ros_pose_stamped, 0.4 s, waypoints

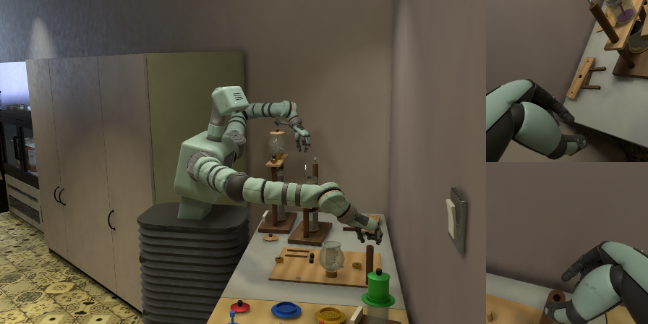R 687 -471 148, 13 45 -88, 97 -26 0, 20, tips 13 17 105, 13 62 106, 5 36 62. L 411 317 286, 0 0 -100, -83 55 0, 9, tips 13 -24 105, 13 -55 105, 5 -36 62. Base. Camera 626 -1990 697, -21 96 -20, 98 20 -3
right_pose: {position: {x: 0.6870, y: -0.4711, z: 0.1483}, orientation: {x: -0.769, y: -0.591, z: -0.194, w: 0.146}}
right_gripper: {position: 0.0197}
right_thumb: {thumb_x: 0.0126, thumb_y: 0.0169, thumb_z: 0.1045}
right_index: {index_x: 0.0128, index_y: 0.0623, index_z: 0.1057}
right_middle: {middle_x: 0.0050, middle_y: 0.0361, middle_z: 0.0619}
left_pose: {position: {x: 0.4111, y: 0.3171, z: 0.2864}, orientation: {x: 0.472, y: -0.882, z: 0.001, w: 0.000}}
left_gripper: {position: 0.0093}
left_thumb: {thumb_x: 0.0126, thumb_y: -0.0236, thumb_z: 0.1046}
left_index: {index_x: 0.0127, index_y: -0.0550, index_z: 0.1050}
left_middle: {middle_x: 0.0048, middle_y: -0.0360, middle_z: 0.0625}
base: {forward: 0.0000, left: 0.0000, turn_left: 0.000}

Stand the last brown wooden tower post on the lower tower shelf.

right_pose: {position: {x: 0.6876, y: -0.4720, z: 0.1134}, orientation: {x: -0.769, y: -0.591, z: -0.193, w: 0.146}}
right_gripper: {position: 0.0199}
right_thumb: {thumb_x: 0.0128, thumb_y: 0.0168, thumb_z: 0.1045}
right_index: {index_x: 0.0127, index_y: 0.0617, index_z: 0.1056}
right_middle: {middle_x: 0.0049, middle_y: 0.0363, middle_z: 0.0620}
left_pose: {position: {x: 0.4110, y: 0.3171, z: 0.2866}, orientation: {x: 0.472, y: -0.882, z: 0.001, w: 0.000}}
left_gripper: {position: 0.0095}
left_thumb: {thumb_x: 0.0127, thumb_y: -0.0234, thumb_z: 0.1046}
left_index: {index_x: 0.0125, index_y: -0.0548, index_z: 0.1050}
left_middle: {middle_x: 0.0047, middle_y: -0.0362, middle_z: 0.0627}
